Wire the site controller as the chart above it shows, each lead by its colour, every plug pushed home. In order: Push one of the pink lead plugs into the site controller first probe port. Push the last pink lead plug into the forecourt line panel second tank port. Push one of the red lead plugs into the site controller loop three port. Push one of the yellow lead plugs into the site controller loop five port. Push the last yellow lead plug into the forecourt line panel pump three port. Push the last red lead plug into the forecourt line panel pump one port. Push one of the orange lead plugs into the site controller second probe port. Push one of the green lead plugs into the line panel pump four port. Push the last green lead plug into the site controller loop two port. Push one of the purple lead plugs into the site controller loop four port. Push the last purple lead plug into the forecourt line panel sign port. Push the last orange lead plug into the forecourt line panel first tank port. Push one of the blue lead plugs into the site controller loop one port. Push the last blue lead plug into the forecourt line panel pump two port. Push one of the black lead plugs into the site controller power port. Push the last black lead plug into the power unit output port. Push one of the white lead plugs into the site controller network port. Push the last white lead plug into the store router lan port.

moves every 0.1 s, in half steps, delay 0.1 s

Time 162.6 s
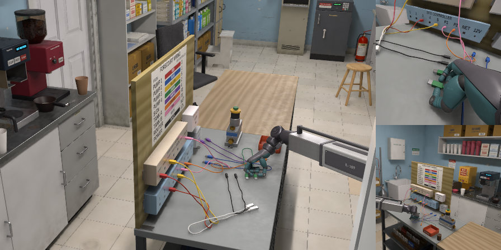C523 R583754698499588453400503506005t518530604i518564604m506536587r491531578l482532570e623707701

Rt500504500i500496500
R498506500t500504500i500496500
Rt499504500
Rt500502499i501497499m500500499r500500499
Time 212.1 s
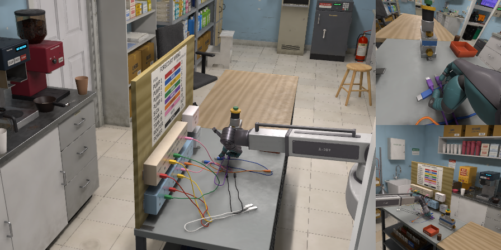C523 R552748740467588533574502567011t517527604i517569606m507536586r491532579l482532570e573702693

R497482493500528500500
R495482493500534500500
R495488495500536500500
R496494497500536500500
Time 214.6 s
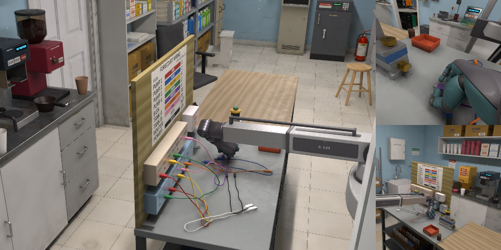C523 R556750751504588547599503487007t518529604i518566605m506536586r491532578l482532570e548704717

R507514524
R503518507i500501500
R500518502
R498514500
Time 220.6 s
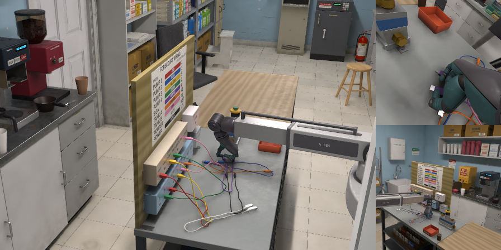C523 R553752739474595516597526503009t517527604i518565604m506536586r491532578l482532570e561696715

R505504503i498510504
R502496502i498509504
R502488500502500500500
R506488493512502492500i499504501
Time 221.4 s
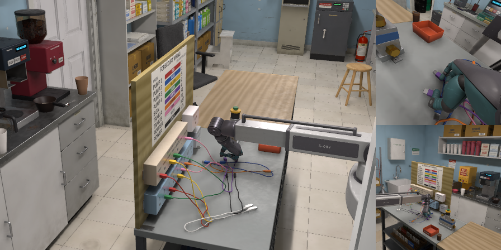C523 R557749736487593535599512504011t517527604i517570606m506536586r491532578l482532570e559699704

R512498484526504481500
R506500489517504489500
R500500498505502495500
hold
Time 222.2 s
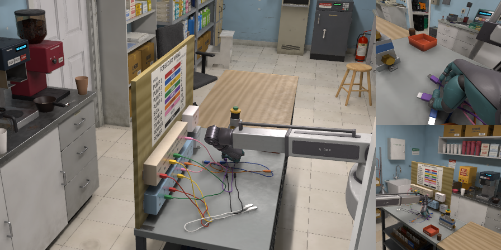C523 R561749735499588547600502498010t517527604i517569605m506536586r491532578l482532570e557703699

R528516522500524502500t500499500r500499499
R516518512500516500500t500505498i501492497m501499498r500499497l501500498
R505518505500508500500t500501500i500499500m500500501r500499500l501500500
R502516502t501504499i501496499m500500499r500500499l501500500
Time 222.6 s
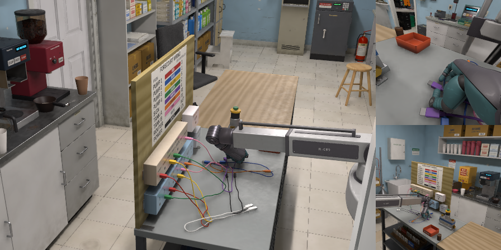C523 R566753738505588547599503485004t517531603i518563603m506535585r491531577l482532569e558706705

R500514502t500499501i499503501m500501501r500500501l500501502
R500512502i500499501
R498508500t500502501i500496500
R498506500t500504500i500496500
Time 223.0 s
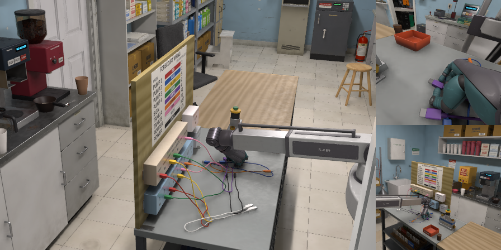C523 R566755738505588547599503485004t518531604i518562604m506536586r491531579l482532571e558708705

R498506502i500496500
R500506502i500501501
Rt500506498i501494498m500499499r500500497l501500498
Rt501513494i503488493m500498496r500499496l501499496
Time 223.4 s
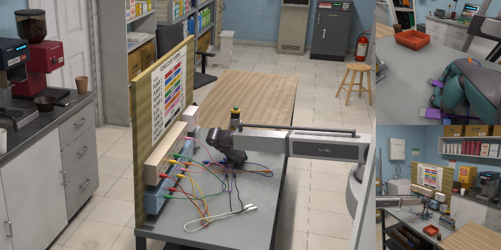C523 R566755738505588547599503485000t518534603i519559603m506536586r491531578l482532570e558708705

Rt501517490i503484489r500499496l502499496
Rm500498496r500499496l502499496
R500498502t501519489i503484489m500498496r500499496l502500496
R500492502t501518490m500499496r500499496l501499496
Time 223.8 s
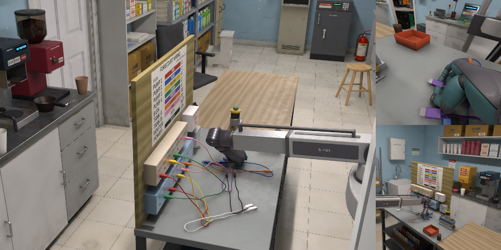C523 R566755738504588547599503485000t518535604i520558603m507534581r492530574l483531565e558708705

R501486504t502516491i502485491m500499496r500499496l501499496
R501480506t502511493i501488493m500499496r500499496l501499496
R500474508t502507495i501492496m500499496r500499496l501500496
R502470509m500499496r500499496
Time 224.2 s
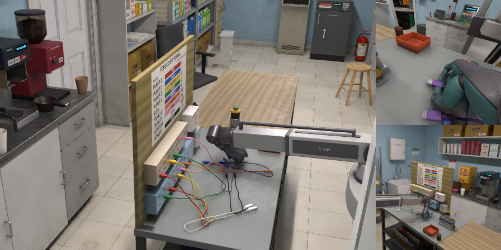C523 R566751739505588547599503485000t518536604i522559604m507532576r492529569l484530559e558704706

R503462507i499491495m500499496r500499496
R499460504m500500496r500500496l500501499
R500476502
R500492502
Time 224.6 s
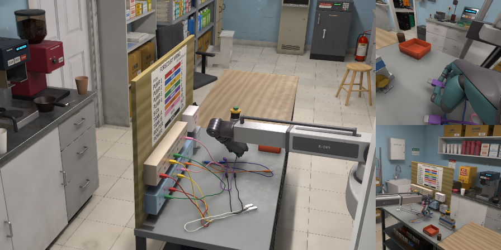C523 R566743740505588547599503485000t518535604i519559604m507532571r492528566l483531557e559698707

hold
Rm500500499r500500497
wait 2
R498500500
R498502500
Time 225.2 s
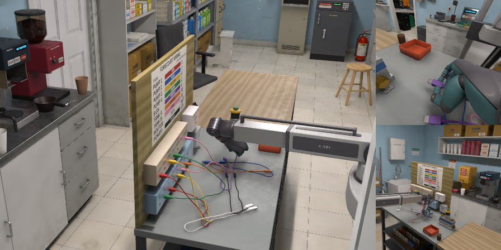C523 R566743740505588547599503485000t518535604i519559604m507532570r492528564l483531557e558698707

hold
hold
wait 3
R507482475500492500500
R513464448500482498500
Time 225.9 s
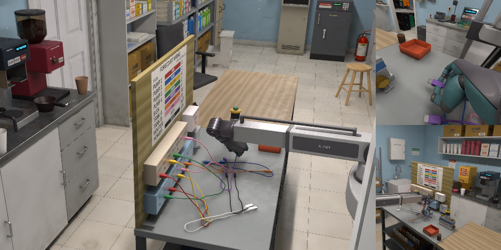C523 R566743739504588547599503486000t518535604i519559604m507532570r492528564l483531557e560697704

R513452427500474498500
R507448418502470500500t501508495i502490494
R491452414502468500500t501510494i502488493
R473458413500468498500t501512492i502486491
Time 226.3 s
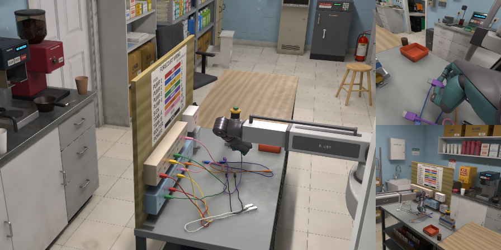C523 R568732723494588548600503506000t518535604i520559604m507532570r492528564l483531557e567688683

R459464416500470500500t502514491i502485489
R450468418502470500500t502516490i502483488
R446470419502468500500t502518488i503482487
R446472419500468500500t502516490i503484489
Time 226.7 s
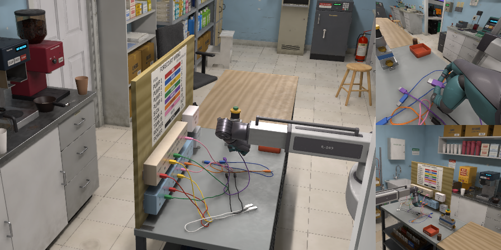C523 R558724703483587546595502530000t518535604i519558603m507532570r492528564l483531557e565682662

R445470421500470500500t503518488i504483488
R445470421502470502500
R445472421502468502500
R447472421500468500500t502518488i504483488
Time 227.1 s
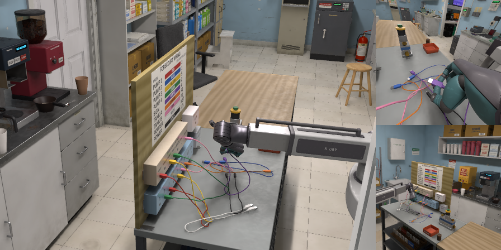C523 R546717685472586542585502552000t519535604i519558603m507532570r492528564l483531557e562677644

R445470423500468500500
R445470421502468502500
R445472423502468502500
R445470423500468502500
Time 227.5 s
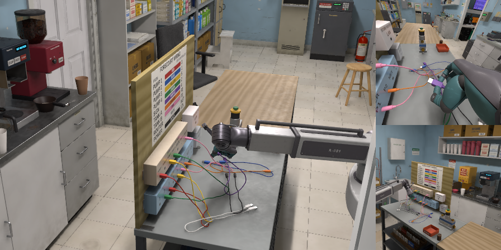C523 R533711666463586535570501571000t518535604i519558603m507532570r492528564l483531557e559671628

R445472423500468502500
R447478423500468502500
R449494430500468502500
R451518443500468502500
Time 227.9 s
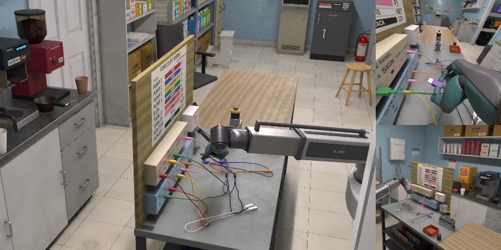C523 R521705648455586525551501586000t518535604i519558603m507532570r492528564l483531557e556668614

R448548477500468502500
R443572508499470504500
R444586525499476504500
R449590528500484502500
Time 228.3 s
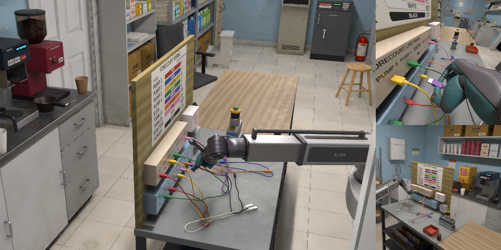C523 R509717644449585515530502595000t518535604i519558603m507532570r492528564l483531557e552680615

R462588535500492500500t502519487i504482487
R475582540
R486566536
R491548531
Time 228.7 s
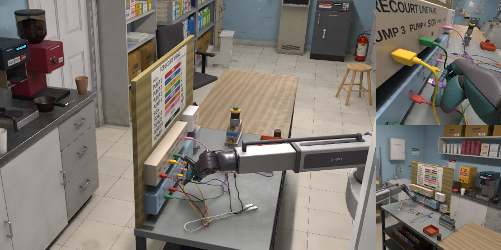C523 R501735650448585512525501597000t518536604i519558603m507532570r492528564l483531557e547695621

R494526517t502517489i504483489
R498510508t501513492i502487492m500500499l500500499
Rt501509495i502491495
R499500504
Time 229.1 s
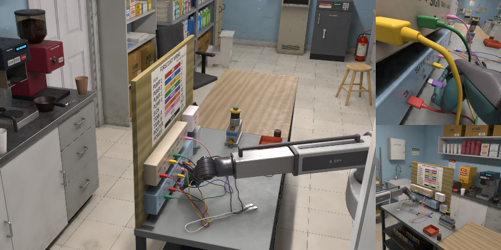C523 R500740653448585512525501597000t517536604i520559604m507532570r492528564l483531556e547698623

Rl501500501
hold
R502500502
hold
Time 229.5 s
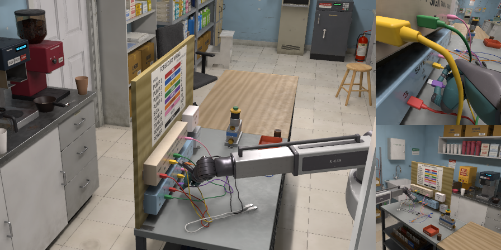C523 R500740653448585512525501597000t517536604i520559604m507532569r492528563l483531556e547698623

hold
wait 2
R499498504
hold
hold
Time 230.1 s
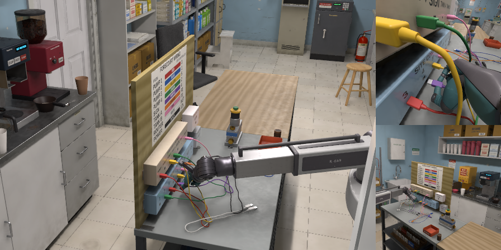C523 R500740654448585512525501597000t517536604i520559604m507532569r492528563l483531556e547698624

hold
R497498505494504499500
R492496507488506498500
R492494509486508497500
R492494507486508497500
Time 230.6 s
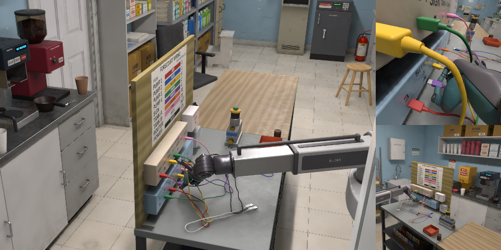C523 R499740654449586509528507596000t517536604i520559604m507532569r492528563l483531556e544695626

R491496504
R491498506
R492500507
R493500505
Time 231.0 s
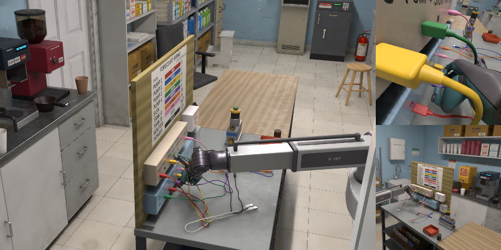C523 R497739655450587506531511595000t517536604i520559604m507532569r492528563l483531556e541693627

R493500503506500499500
R495500503513500497500
R495500503t502510494i501489493m500501501
Rt502512493i501487492
